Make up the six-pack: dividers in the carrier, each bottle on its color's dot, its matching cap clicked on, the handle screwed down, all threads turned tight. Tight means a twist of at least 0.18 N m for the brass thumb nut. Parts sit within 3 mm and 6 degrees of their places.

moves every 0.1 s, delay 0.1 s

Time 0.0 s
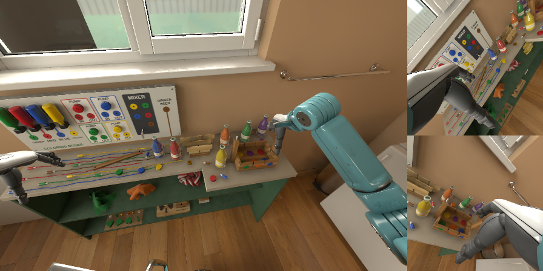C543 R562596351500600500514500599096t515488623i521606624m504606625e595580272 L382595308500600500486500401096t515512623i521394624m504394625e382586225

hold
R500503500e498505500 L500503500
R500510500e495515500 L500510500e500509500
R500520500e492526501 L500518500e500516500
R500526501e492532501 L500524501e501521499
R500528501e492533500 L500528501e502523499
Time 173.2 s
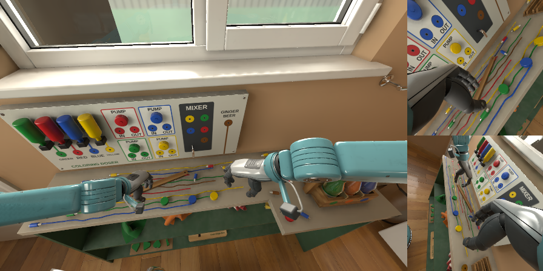C543 R523601305500600500420500560045t515517624i521577625m504577626e612537273 L444631317500600500486500401036t515478624i521428626m504428626e374564268

B498542488
B498537490
B499531491
B499525493
B499518495
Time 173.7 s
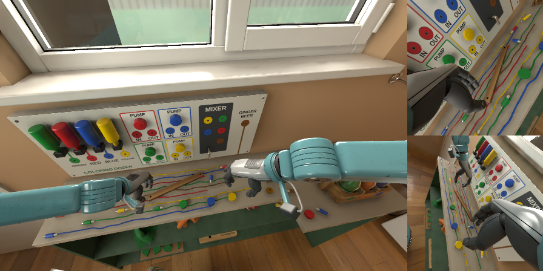C543 R523601305500600500420500560045t515517624i521577625m504577626e612537274 L444631317500600500486500401036t515478624i521428626m504428626e374565268

B500512497
B500506498
hold
hold
hold
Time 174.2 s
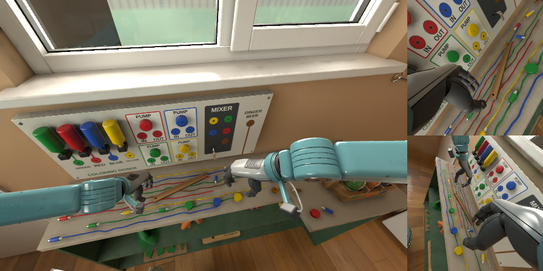C543 R523601305500600500420500560045t515517624i521577625m504577626e612537273 L444631317500600500486500401036t515478624i521428626m504428626e374564267

hold
hold
R493507501
R485514503
R476522505
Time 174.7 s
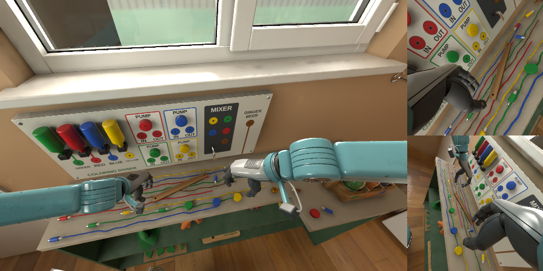C543 R522602306500600500420500560045t515517624i521577625m504577626e611538274 L444630317500600500486500401036t515478624i521428626m504428626e373564268

R470526506
R466531507
R463534508
R461536508e461529518
R460536508500501500500e459527515
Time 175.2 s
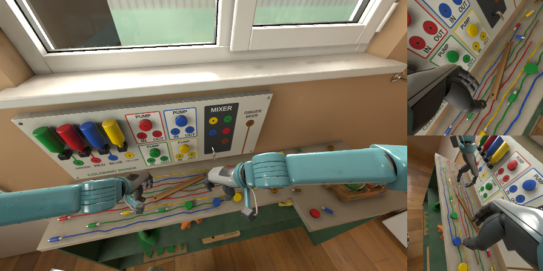C543 R507616309500600500420500560045t515517624i521577625m504577626e597550285 L444630317500600500486500401036t515478624i521428626m504428626e373565268

R461536508
R463535507
R467532506
R472527506
R480522504
